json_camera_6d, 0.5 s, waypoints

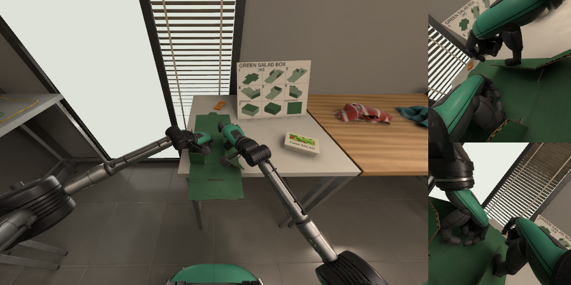R 35 -19 633, -26 18 95, -34 -94 8, 30, tips 12 17 107, 16 79 109, 6 43 74, -10 40 66, -21 39 59. L -35 42 657, 8 63 77, -54 68 -49, 0, tips 17 -36 104, 18 -59 108, 6 -44 74, -10 -40 66, -21 -39 60. Base. Head 0 39. Camera 1341, 0 -72 -69
{"right": {"position": [0.035, -0.019, 0.633], "rotation": [-0.902, 0.303, -0.307, -0.342, -0.936, 0.079], "gripper": 0.030, "thumb": [0.012, 0.017, 0.107], "index": [0.016, 0.079, 0.109], "middle": [0.006, 0.043, 0.074], "ring": [-0.010, 0.040, 0.066], "little": [-0.021, 0.039, 0.059]}, "left": {"position": [-0.035, 0.042, 0.657], "rotation": [0.835, 0.381, -0.398, -0.545, 0.677, -0.495], "gripper": 0.000, "thumb": [0.017, -0.036, 0.104], "index": [0.018, -0.059, 0.108], "middle": [0.006, -0.044, 0.074], "ring": [-0.010, -0.040, 0.066], "little": [-0.021, -0.039, 0.060]}, "base": [0.000, 0.000, 0.000], "head": [-0.002, 0.680]}

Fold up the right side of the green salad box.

{"right": {"position": [0.029, -0.012, 0.643], "rotation": [-0.905, 0.293, -0.309, -0.334, -0.939, 0.086], "gripper": 0.035, "thumb": [0.027, 0.011, 0.109], "index": [0.015, 0.079, 0.109], "middle": [0.006, 0.043, 0.074], "ring": [-0.010, 0.040, 0.066], "little": [-0.021, 0.039, 0.059]}, "left": {"position": [-0.036, 0.055, 0.669], "rotation": [0.835, 0.378, -0.400, -0.544, 0.673, -0.501], "gripper": 0.001, "thumb": [0.020, -0.035, 0.107], "index": [0.018, -0.058, 0.108], "middle": [0.006, -0.044, 0.074], "ring": [-0.010, -0.040, 0.066], "little": [-0.021, -0.039, 0.060]}, "base": [0.000, 0.000, 0.000], "head": [-0.001, 0.679]}
